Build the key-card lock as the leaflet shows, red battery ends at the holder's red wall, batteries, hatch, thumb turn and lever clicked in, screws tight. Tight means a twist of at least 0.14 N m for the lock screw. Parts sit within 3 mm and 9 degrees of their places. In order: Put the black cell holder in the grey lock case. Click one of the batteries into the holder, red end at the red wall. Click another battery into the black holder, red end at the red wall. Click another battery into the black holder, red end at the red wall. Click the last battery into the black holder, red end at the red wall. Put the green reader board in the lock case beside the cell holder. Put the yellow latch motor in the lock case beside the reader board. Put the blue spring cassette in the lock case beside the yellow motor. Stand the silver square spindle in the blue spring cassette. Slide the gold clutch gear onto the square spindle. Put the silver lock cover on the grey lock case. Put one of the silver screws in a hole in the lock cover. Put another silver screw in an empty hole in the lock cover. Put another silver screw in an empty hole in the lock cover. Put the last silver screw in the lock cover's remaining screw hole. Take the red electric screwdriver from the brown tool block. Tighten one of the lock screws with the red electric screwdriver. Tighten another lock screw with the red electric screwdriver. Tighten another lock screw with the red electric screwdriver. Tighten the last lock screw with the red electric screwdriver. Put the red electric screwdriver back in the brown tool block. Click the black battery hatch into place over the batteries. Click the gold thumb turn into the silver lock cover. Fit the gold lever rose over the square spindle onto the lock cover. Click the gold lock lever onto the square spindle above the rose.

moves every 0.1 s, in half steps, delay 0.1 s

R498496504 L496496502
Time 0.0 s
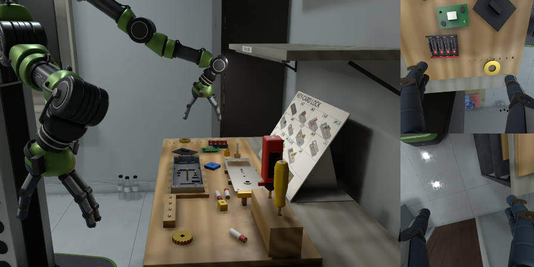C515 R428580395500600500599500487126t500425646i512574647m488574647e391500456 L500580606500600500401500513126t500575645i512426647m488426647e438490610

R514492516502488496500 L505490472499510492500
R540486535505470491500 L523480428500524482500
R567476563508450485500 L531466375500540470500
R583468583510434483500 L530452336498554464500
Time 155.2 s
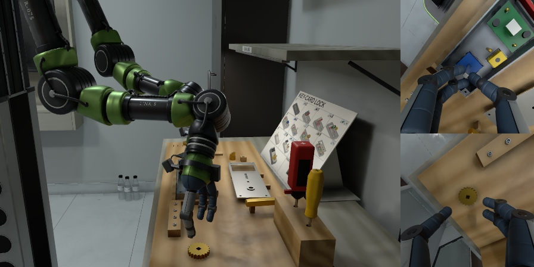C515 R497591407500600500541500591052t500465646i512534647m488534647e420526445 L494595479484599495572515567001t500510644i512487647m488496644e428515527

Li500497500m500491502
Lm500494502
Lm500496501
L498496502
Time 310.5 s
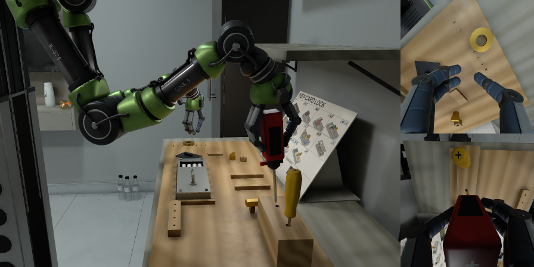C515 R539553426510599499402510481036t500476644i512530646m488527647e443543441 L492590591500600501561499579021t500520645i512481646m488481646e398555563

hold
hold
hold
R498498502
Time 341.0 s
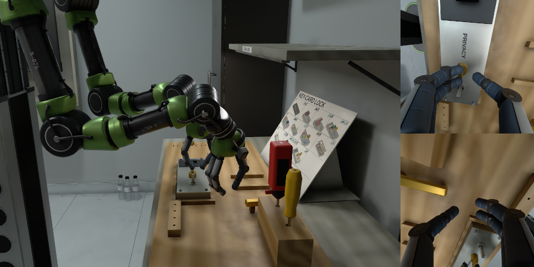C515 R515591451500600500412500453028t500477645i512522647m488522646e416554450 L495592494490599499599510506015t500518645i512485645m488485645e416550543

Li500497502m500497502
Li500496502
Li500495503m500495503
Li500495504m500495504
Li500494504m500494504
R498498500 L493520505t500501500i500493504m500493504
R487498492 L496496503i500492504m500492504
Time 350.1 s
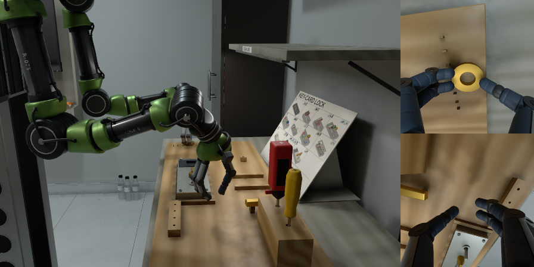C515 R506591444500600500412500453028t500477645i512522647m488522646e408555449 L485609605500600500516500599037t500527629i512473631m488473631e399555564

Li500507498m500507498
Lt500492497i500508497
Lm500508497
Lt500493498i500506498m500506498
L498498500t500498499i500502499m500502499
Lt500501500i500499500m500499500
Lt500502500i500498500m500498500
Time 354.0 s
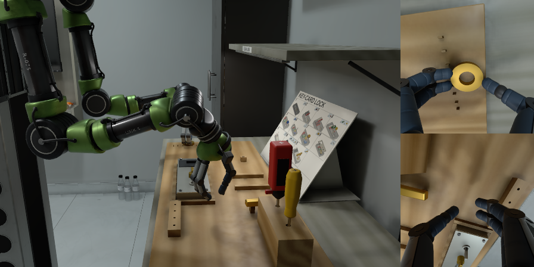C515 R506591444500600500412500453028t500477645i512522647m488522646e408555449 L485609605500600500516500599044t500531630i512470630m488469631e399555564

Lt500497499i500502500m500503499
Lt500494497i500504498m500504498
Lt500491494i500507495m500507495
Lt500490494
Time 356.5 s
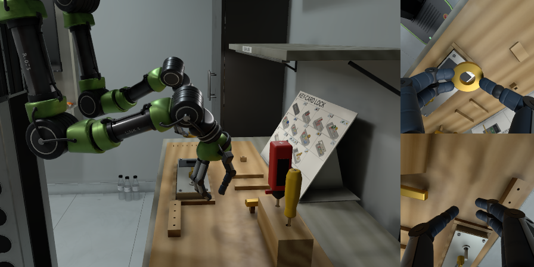C515 R506591444500600500412500453028t500477645i512522647m488522646e408555449 L489580534500600501576499565037t500527629i512473631m488473631e402555556

L508502336498544500500
L506506337498544500500
L506512337498544500500
L506532350498542500500
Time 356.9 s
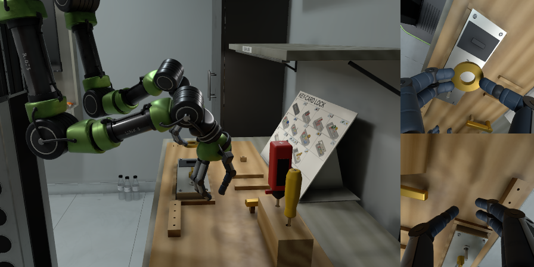C515 R506591444500600500412500453028t500477645i512522647m488522646e408555449 L491580505500600501590499543037t500527629i512473631m488473631e410553547

L506558372498536500500
L503582408498528500500
L500592450
L498580482
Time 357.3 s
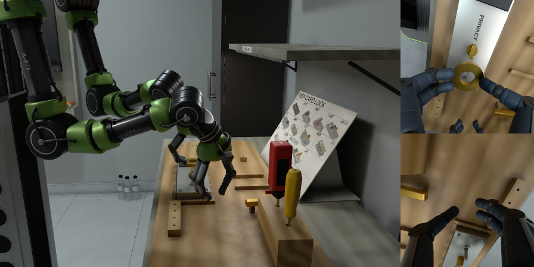C515 R506591444500600500412500453028t500477645i512522647m488522646e408555449 L492588482500600501598500522037t500527629i512473631m488473631e415549538

L498548498
L500520502
hold
hold
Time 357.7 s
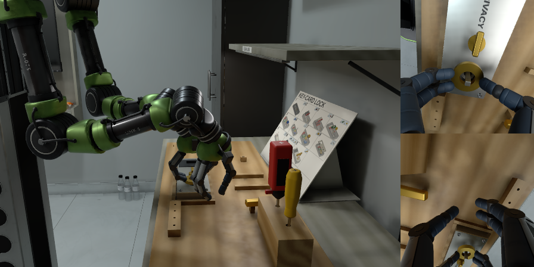C515 R506591444500600500412500453028t500477645i512522647m488522646e408555449 L493598479500600500598500519037t500527629i512473631m488473631e414549537

hold
hold
L498498504
hold
L498498504
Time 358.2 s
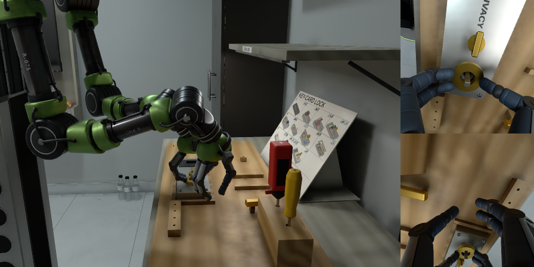C515 R506591444500600500412500453028t500477645i512522647m488522646e408555449 L493598480500600500598500519037t500527629i512473631m488473631e414550538

L498498504
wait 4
L498500500502500500500
L498504500
L498508500
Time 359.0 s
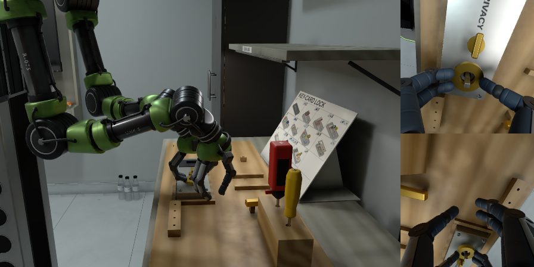C515 R506591444500600500412500453028t500477645i512522647m488522646e408555449 L493598480500600500598500519037t500527629i512473631m488473631e414550538

L498510502
L498510502
L498508502
hold
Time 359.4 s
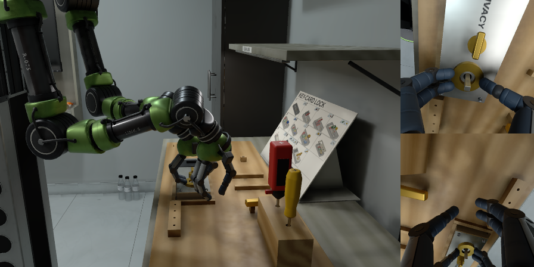C515 R506591444500600500412500453028t500477645i512522647m488522646e408555449 L493600480500600501598500519037t500527629i512473631m488473631e414549537

hold
Lt500492497i500508497m500507497
L498500502t500497499i500503499m500503499
L498496502t500501500i500499500m500499500
L498492502t500502500i500498500m500498500
L498482502t500504500i500496500m500496500
L498474502m500496500
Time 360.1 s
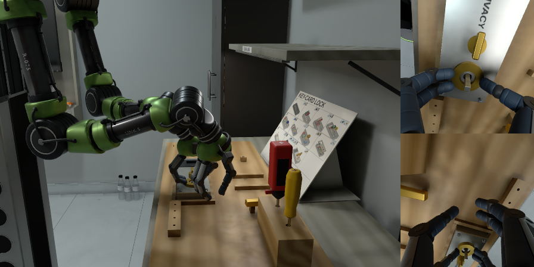C515 R506591444500600500412500453028t500477645i512522647m488522646e408555449 L493600480500600501598500519038t500527629i512472631m488473631e414550537

L498468502t500503501
L498468502
L498476502
Lt500501500
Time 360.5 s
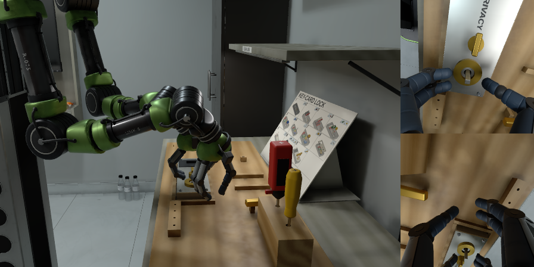C515 R506591444500600500412500453028t500477645i512522647m488522646e408555449 L492596480500600501598500519045t500531629i512469631m488469631e415549537

hold
hold
R511478509498484500500t500497500i500503500m500503500 L502496536
R526462517496466500500 L507496573
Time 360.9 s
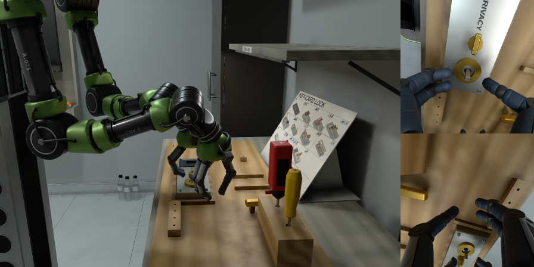C515 R506591444500600500412500453028t500477645i512522647m488522646e408555449 L492594480500600501598500519046t500532629i512469631m488469631e415549537

R559462527492442499500 L510494614
R587480531488426501500 L514494635
R613492530488416503500 L514494647500498500500
R624496527487414505500 L516494649
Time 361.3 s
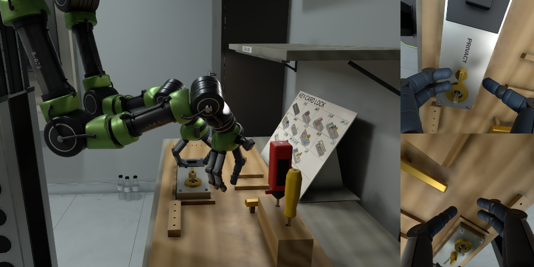C515 R517586448501600495433497426034t500474645i512525647m488525647e419553448 L494593499500600500598500519046t500532629i512469631m488469631e410552546

R626496521489418505500 L514492649500498500500
R620498521489422507500 L514492649500498500500
R609502517489430505500 L512492649
R595506516491438505500 L512492649
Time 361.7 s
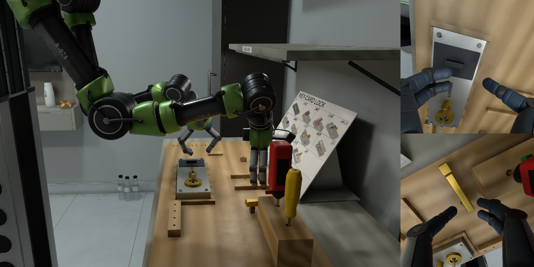C515 R539586452501599488476489404034t500474645i512525647m488525647e446542447 L497592524500600500598500521046t500532629i512469631m488469631e404555555

R575514511491450505500 L513492643
R559520509493460505500 L512492634502498500500
R537530507496472503500 L510494616
R522536505498482502500 L508494596
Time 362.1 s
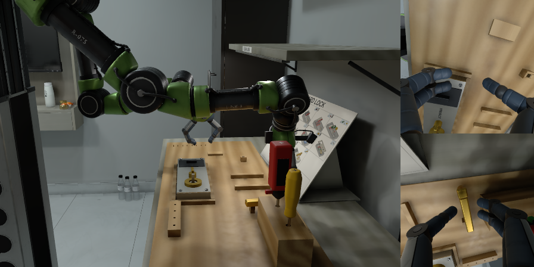C515 R553589454501599484506483402034t500474645i512525647m488525647e465527448 L500591549500600500598500521046t500532629i512469631m488469631e400555560

R508528501498490500500 L505496561
R502514500 L502498531500500498500
L499498508
hold
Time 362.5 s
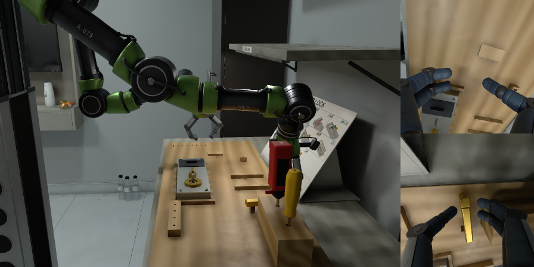C515 R555594454502598483512482402034t500474645i512525647m488525647e470520449 L501591559500600500598500522046t500532629i512469631m488469631e399555561

hold
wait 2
R496498500 L498500498
hold
hold
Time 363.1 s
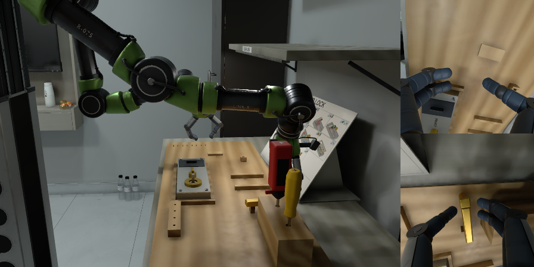C515 R555594454502598483512482402034t500474645i512525647m488525647e470520449 L501591559500600500598500522046t500532629i512469631m488469631e399555561

hold
R496510500
R494522501
R494530501
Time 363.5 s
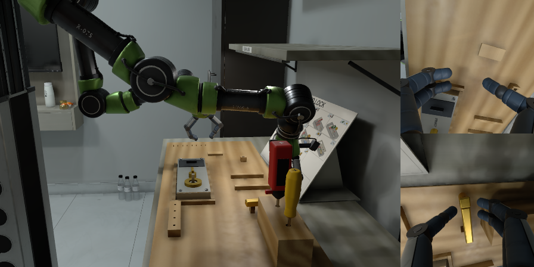C515 R555595454502598483512483402034t500474645i512525647m488525647e470520449 L501591559500600500598500522046t500532629i512469631m488469631e399555561

R496528502
R496520500
R496512500 L498498500
R496506500
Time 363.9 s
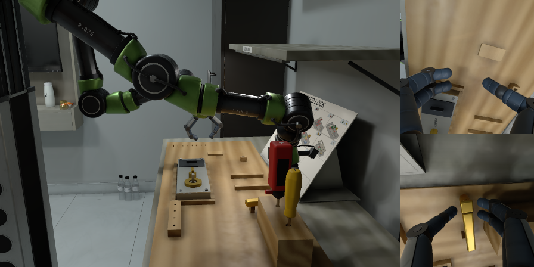C515 R555599454502598483512482402034t500474645i512525647m488525647e472519449 L501591559500600500598500522046t500532629i512469631m488469631e399555561

hold
hold
hold
Rt500505500i500495500m500495500
hold
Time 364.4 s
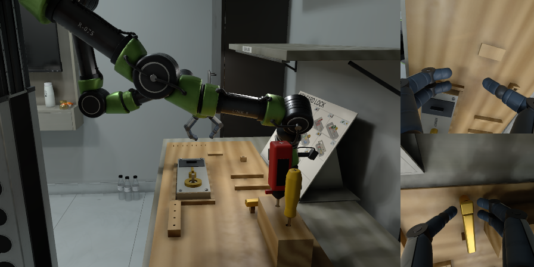C515 R555600454502598483512482402034t500474645i512525647m488525647e472518449 L501591559500600500598500522046t500532629i512469631m488469631e399555561

Rt500505500i500495500m500495500
Rt500505500i500495500m500495500
Rt500505500i500495500m500495500
Rt500505500i500495500m500495500
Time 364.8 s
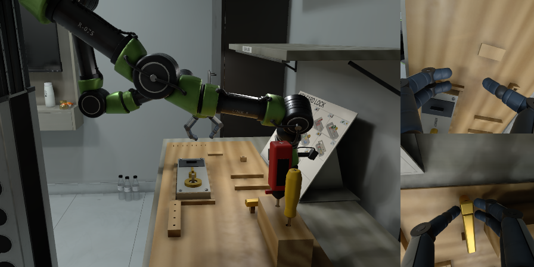C515 R555600454502598483512482402022t500480645i512519647m488519647e472518449 L501591559500600500598500522046t500532629i512469631m488469631e399555561

Rt500499500i500499500m500495500
Rt500507497i500494498m500495498
Rt500521490i500483493m500484493
Rt500534481i500474488m500475488
Rt500536478i500471485m500473486
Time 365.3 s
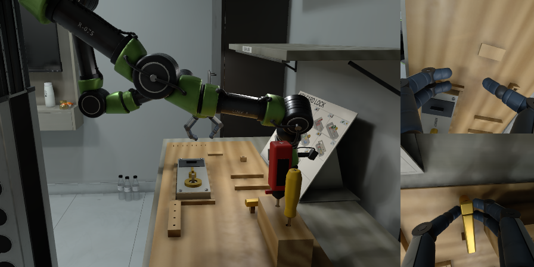C515 R555600454502598483512483402016t500483645i512516646m488515646e472518449 L501591559500600500598500522046t500532629i512469631m488469631e399555561

Rt500534479
Rt500533480
Rm500472486
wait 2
R494466501
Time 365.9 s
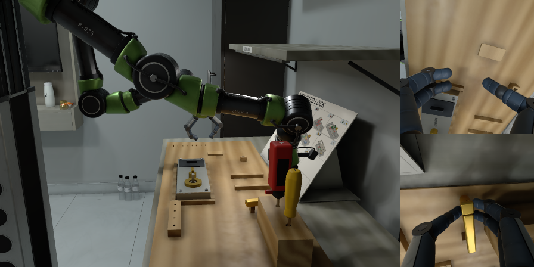C515 R555600454502598483512483402015t500484644i512516646m488516646e472519449 L501591559500600500598500522046t500532629i512469631m488469631e399555561

R485440504
R462430515
R430442528500502500500
R398456542
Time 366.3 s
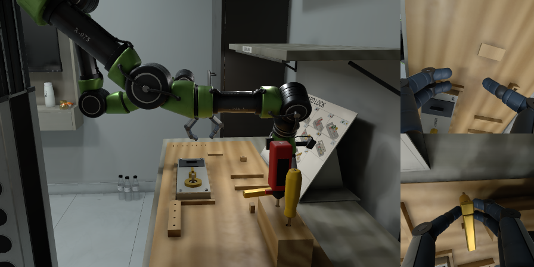C515 R551592455503598483512483402015t500484644i512516646m488516646e467524449 L501591559500600500598500522046t500532629i512469631m488469631e399555561

R377462551500504500500
R364468558
R356470559500504502500
R354472561500504502500
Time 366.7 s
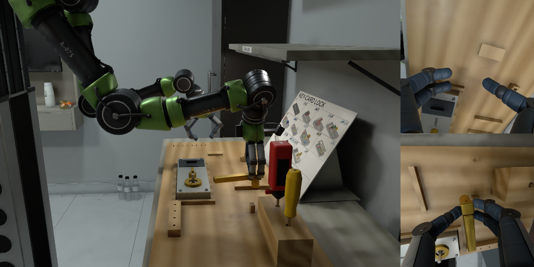C515 R528585465503598483510482402015t500484644i512516646m488516646e443544453 L501591559500600500598500522046t500532629i512469631m488469631e399555561

R354474561500504502500
R358476559500504502500
R366482556500504502500
R383494548500504502500
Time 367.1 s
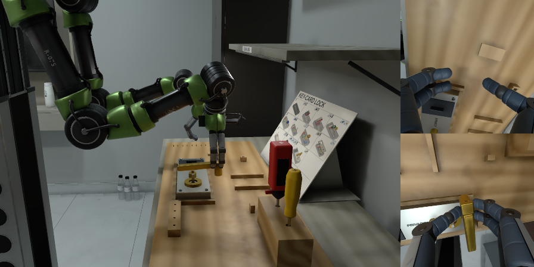C515 R506581474503598482508482402015t500484644i512516646m488516646e427551455 L501591559500600500598500522046t500532629i512469631m488469631e399555561

R407506539
R443508523
hold
R494500503
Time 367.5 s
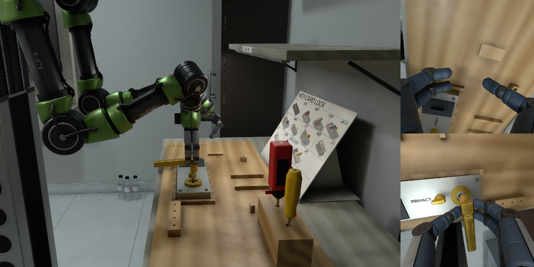C515 R491582480502598482507482402015t500484644i512516646m488516646e413554455 L501591559500600500598500522046t500532629i512469631m488469631e400555561

Rt500532481m500472485
hold
hold
hold
R498498500500502502500
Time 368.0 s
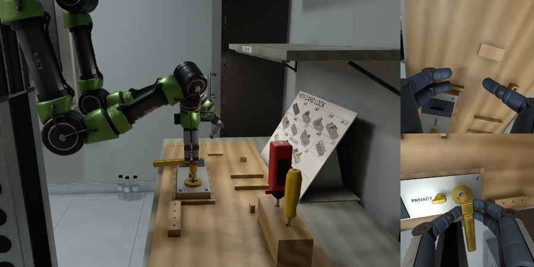C515 R491582480502598482507482402015t500484644i512516646m488515646e412554455 L501591559500600500598500522046t500532629i512469631m488469631e400555561

R498500500499502506500
R498504502497502506500
R498508502
R498510502
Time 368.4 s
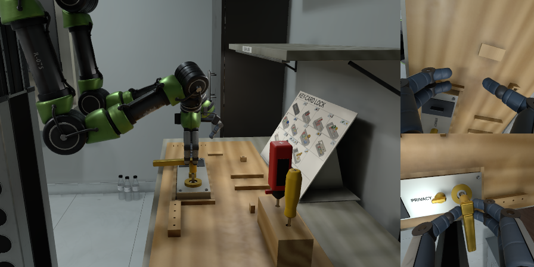C515 R491582480499598482506482402015t500484644i512516646m488515646e413554455 L501591559500600500598500522046t500532629i512469631m488469631e399555561

R498510500
R496512500
R498512500
R498512500
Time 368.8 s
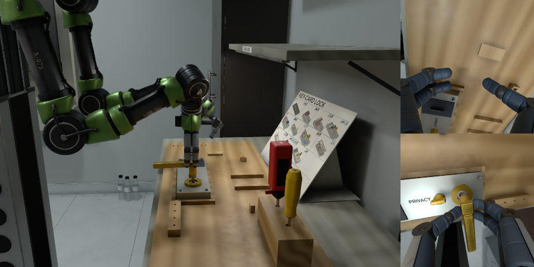C515 R491585480499598481506481402015t500484644i512516646m488515646e413554455 L501591559500600500598500522046t500532629i512469631m488469631e399555561

R498512500
R498512500
R498512500
R498512500
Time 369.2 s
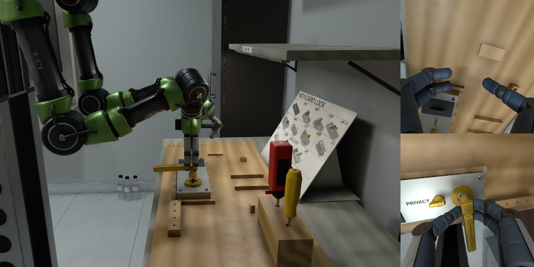C515 R491587480499598481506481402015t500484644i512516646m488515646e412554455 L501591559500600500598500522046t500532629i512469631m488469631e399555561

R496512500
R496512500t500532482i500471485m500471484
R498512500
R498510500
